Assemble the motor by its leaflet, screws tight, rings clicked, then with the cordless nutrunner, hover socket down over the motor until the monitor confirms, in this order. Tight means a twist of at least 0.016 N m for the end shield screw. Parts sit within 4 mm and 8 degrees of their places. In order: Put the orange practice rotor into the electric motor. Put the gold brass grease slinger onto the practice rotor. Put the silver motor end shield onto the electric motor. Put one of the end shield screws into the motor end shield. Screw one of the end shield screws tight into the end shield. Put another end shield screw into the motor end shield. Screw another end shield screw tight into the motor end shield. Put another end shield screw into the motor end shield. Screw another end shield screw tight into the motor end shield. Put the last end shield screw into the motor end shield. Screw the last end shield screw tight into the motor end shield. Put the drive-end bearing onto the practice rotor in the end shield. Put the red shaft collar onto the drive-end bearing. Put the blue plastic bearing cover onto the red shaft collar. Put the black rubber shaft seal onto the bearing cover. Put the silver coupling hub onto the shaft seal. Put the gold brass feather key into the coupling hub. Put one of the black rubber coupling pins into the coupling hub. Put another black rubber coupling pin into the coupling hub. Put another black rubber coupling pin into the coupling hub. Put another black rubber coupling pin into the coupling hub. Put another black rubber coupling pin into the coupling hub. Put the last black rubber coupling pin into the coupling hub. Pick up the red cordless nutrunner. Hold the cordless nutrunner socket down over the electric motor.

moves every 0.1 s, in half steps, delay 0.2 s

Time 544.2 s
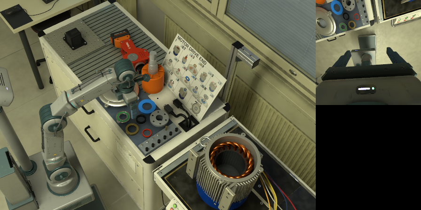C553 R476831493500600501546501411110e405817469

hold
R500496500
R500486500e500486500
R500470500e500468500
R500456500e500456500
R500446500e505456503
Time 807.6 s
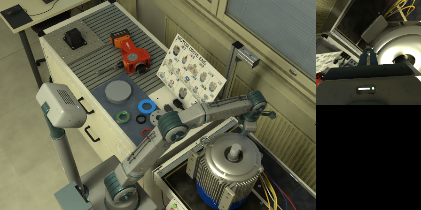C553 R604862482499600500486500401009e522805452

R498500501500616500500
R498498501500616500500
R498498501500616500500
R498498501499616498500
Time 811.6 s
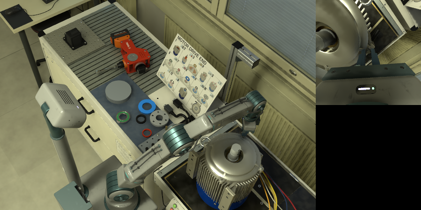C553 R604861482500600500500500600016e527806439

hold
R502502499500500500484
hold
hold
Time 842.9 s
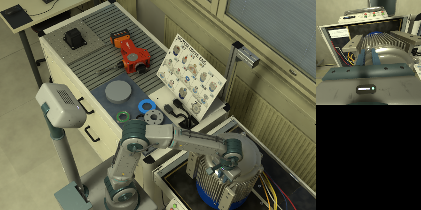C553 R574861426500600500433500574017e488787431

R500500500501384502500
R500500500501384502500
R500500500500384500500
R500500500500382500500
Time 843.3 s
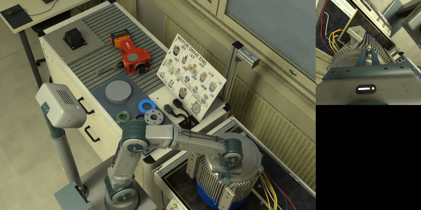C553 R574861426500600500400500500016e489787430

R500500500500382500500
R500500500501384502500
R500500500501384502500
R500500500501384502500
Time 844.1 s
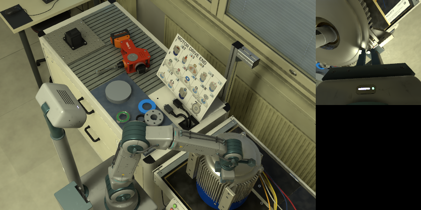C553 R574861426500600500510500400016e489787429

R500500500500384500500
R500500500498384501500
R500500500498384501500
R500500500501384502500
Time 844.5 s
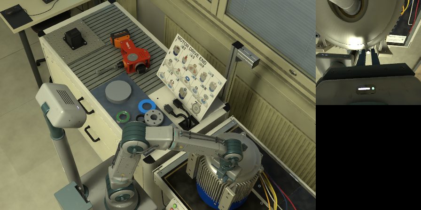C553 R574861426500600501581500441016e488787429

R499500498501384502500
R500500500500382500500
R500500500500382500500
R500498500500398500484
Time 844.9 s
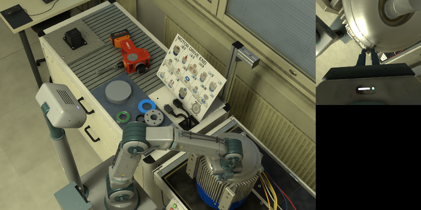C553 R574861426499600500598501520016e489787428

R502500499500476500500
R500500500500562500500
R502500499500608500500
R502500499499618498500
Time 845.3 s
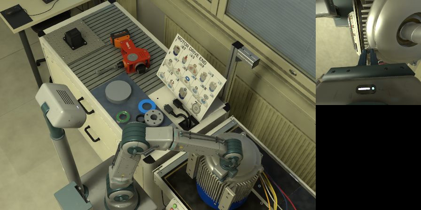C553 R574861426500600500581500558010e489787428

R502500499499618498500
R502500499500618500500
R500500500500616500500
R500500500499616498500
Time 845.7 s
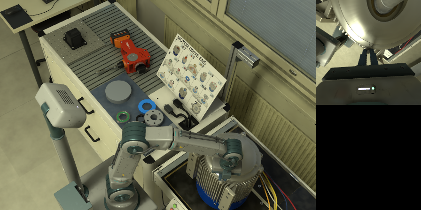C553 R574861426500600500598500479010e489787428

R500500500499616498500
R500500500500618500500
R500500500500618500500
R500500500499616498500
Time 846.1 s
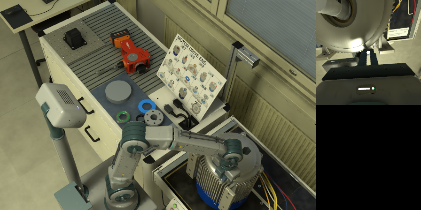C553 R574861426500600500550500413010e488787429

R500500500499616498500
R500500500500616500500
R500500500500618500500
R500500500499618498500
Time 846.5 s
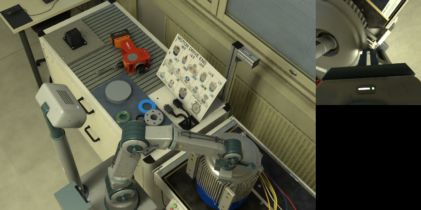C553 R574861426500600500469500405010e488787429

R500500500499616498500
R502500499500616500500
R502500499500616500500
R502500499499616498500
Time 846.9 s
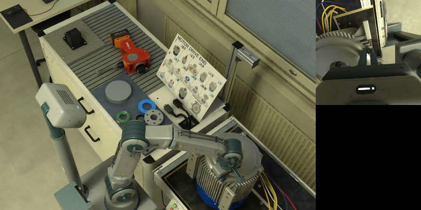C553 R574861426500600500409500459010e488787430

R502500499499616498500
R502500499499618498500
R502500499499618498500
R502500499499610498500
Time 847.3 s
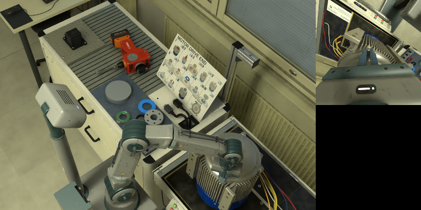C553 R574861426500600500409500540010e489787430

R502500499499570498500
hold
R502500499500504500500
hold
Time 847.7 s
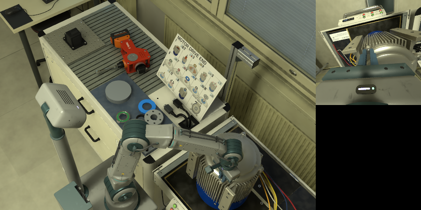C553 R574861426500600500450500586010e489787431

hold
R502500499499454498510
R502500499500406500506
R500500500498384501500
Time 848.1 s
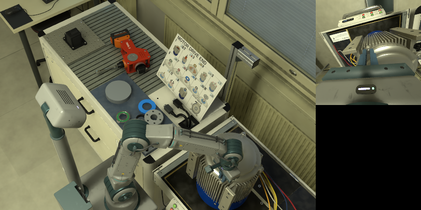C553 R574861426500600500448499585010e489787431

R500500500500382500500
R498500501500384500500
R500500500501384502500
R501500502501384502500
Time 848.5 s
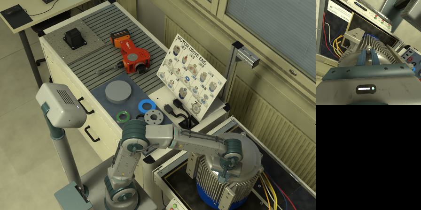C553 R574861426500600500402500521016e488787430

R500500500500384500500
R500500500500382500500
R499500498500382500500
R500500500501384502500
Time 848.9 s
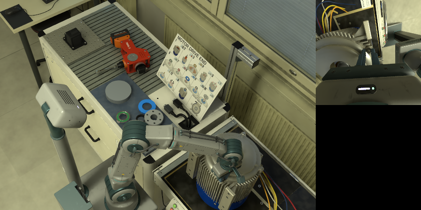C553 R574861426501600500419501441016e488787430

R500500500501384502500
R500500500500384500500
R501500502500384500500
R500500500498384501500
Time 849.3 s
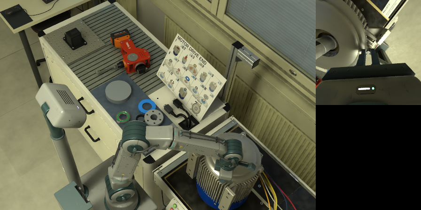C553 R574861426500600501489501401016e489787429

R500500500498382501500
R500500500500382500500
R500500500501384502500
R500500500501384502500
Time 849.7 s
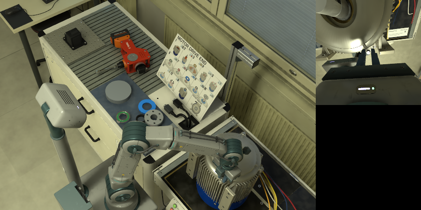C553 R575861426500600500567500426016e489787429

R500500500500384500500
R499500498500384500500
R499500498500384500500
R500500500500382500500
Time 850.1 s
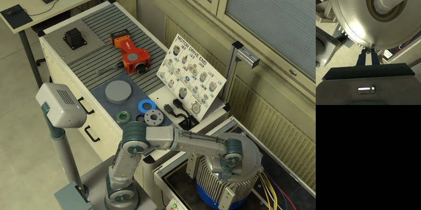C553 R575861426500600500600500500016e489787429

R500500500500398500484
R500498500500476500500
R500500500500562500500
R500500500500608500500
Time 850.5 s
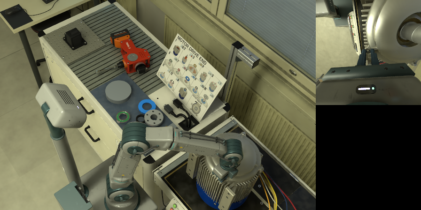C553 R574861426500600500574500567010e489787428

R501500502500616500500
R501500502500616500500
R501500502499616498500
R501500502499618498500
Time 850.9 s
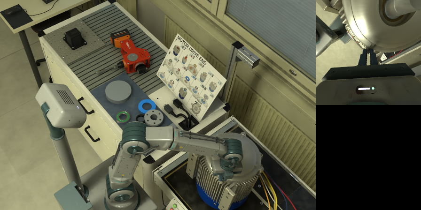C553 R574861426500600500600500500009e489787428

R502500501500618500500
R502500501500616500500
R502500501499616498500
R502500501499616498500
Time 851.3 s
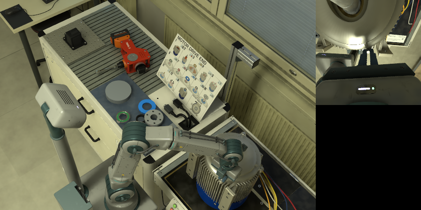C553 R574861426499600500567501425009e489787429

R502500499499618498500
R502500499499618498500
R502500499499616498500
R502500499499616498500
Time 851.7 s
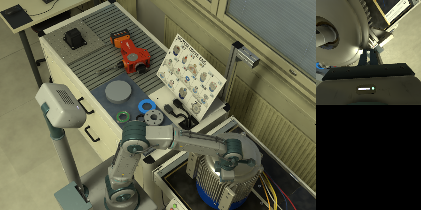C553 R574861426500600500489500401009e489787429

R502500499499618498500
R502500499499618498500
R502500499499616498500
R502500499499616498500
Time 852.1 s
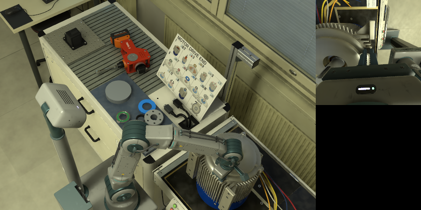C553 R574862426500600500419500442009e489787430

R502500499499616498500
R502500499499618498500
R502500499499618498500
R500500500499616498500e498500494
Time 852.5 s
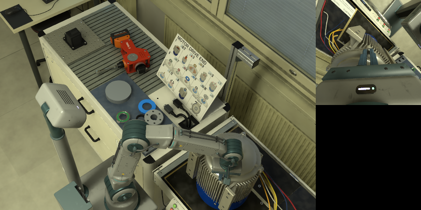C553 R574862426500600500402500521009e489787430

R500500500499608498500
R500500500499570498500
R500500500500528500500
hold
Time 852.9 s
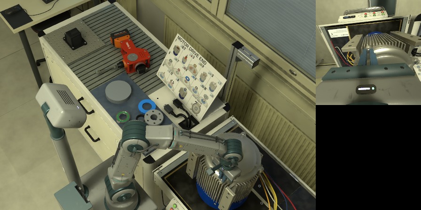C553 R574862426500600500446500584009e488787430

hold
R500500500498454501510
R500500500498408501507
R500500500500384500500
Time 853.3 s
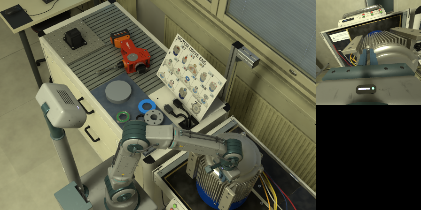C553 R574862426500600500448500585010e489787430

R499500498500384500500
R500500500501384502500
R500500500501384502500
R500500500501384502500
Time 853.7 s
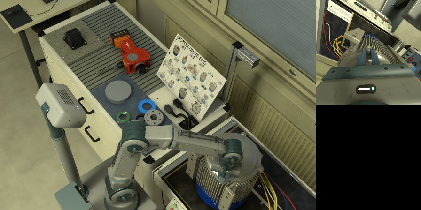C553 R574862426500600500402501521016e488787430

R500500500500382500500
R500500500500382500500
R500500500501384502500
R500500500501384502500
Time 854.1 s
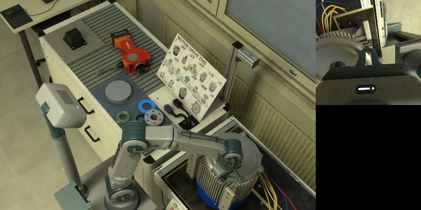C553 R574862426500600500419500441016e488787429

R500500500500384500500
R500500500500384500500
R500500500500384500500
R500500500501382502500
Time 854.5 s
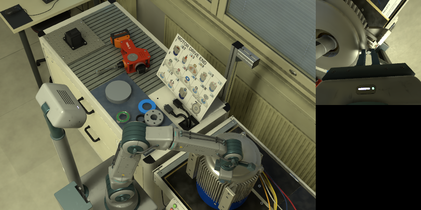C553 R574862426500600500489500401016e488787429

R500500500498382501500
R500500500500384500500
R500500500500384500500
R499500498500384500500
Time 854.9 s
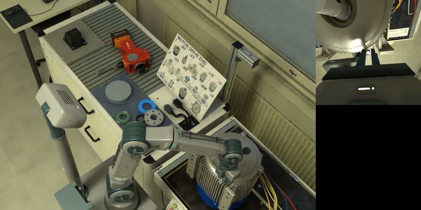C553 R575862426500600500567500426016e489787428

R500500500500384500500
R500500500498384501500
R500500500498382501500
R500500500501382502500
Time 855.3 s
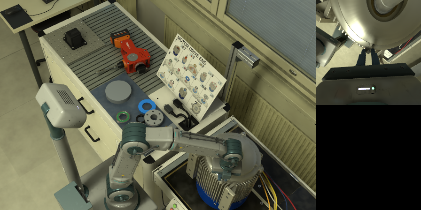C553 R574862426500600500600500499016e488787428

R500498500501398502484
R500500500500476500500
R500500500499562498500
R500500500500608500500
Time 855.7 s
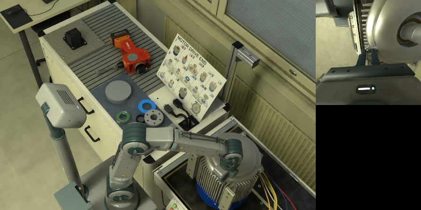C553 R574862426499600500574501567010e489787428

R501500502500616500500
R501500502500618500500
R501500502499618498500
R501500502499616498500
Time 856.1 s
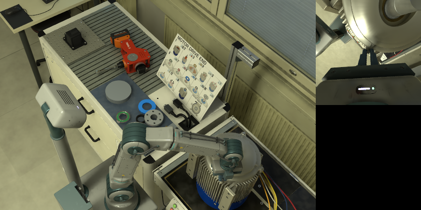C553 R574862426499600500600501500010e489787428

R502500501499616498500
R502500501500616500500
R502500501499616498500
R502500501499618498500
